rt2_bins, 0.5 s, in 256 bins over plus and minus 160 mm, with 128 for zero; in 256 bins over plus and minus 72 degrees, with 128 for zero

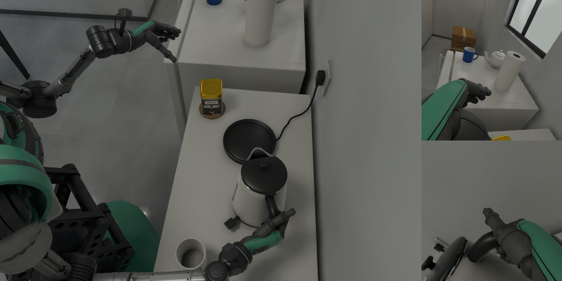R 490 -413 151, 72 68 -10, 69 -73 -2, 0, tips 65 95 80, 22 53 81, 5 48 74, -12 49 76, -30 58 84. L 553 92 305, 64 -51 -58, -62 -78 -1, 96, tips 15 13 123, 21 -106 124, 4 -106 125, -13 -107 122, -27 -101 104. Camera 207 -586 927, 30 46 -84, 80 -60 -4

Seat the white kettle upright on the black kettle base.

0 144 130 164 135 120 100 255 124 130 128 128 126 126 128 126 125 128 127 125 128 126 127 128 128 128 128 128 128 0 128 128 128 128 128 128 128 128 128 128 128 128 128 128 128
